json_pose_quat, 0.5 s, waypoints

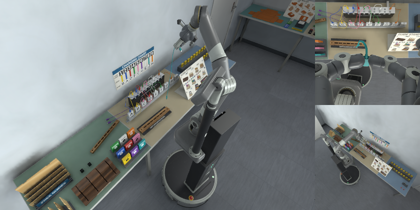R 423 -84 765, 45 3 -89, 12 -99 2, 5, tips 0 -17 159, 30 95 176, 0 11 161, -30 95 177. Base. Camera -338 710 1442, 51 -40 -76, -62 -78 0
{"arm": {"position": [0.423, -0.084, 0.765], "rotation": [0.002, -0.971, -0.059, -0.233], "gripper": 0.005, "thumb": [0.000, -0.017, 0.159], "index": [0.030, 0.095, 0.176], "middle": [0.000, 0.011, 0.161], "ring": [-0.030, 0.095, 0.177]}, "base": [0.000, 0.000, 0.000]}

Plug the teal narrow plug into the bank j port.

{"arm": {"position": [0.424, -0.084, 0.765], "gripper": 0.000, "thumb": [0.000, -0.011, 0.155], "middle": [0.000, 0.003, 0.157]}, "base": [0.008, 0.000, -0.026]}
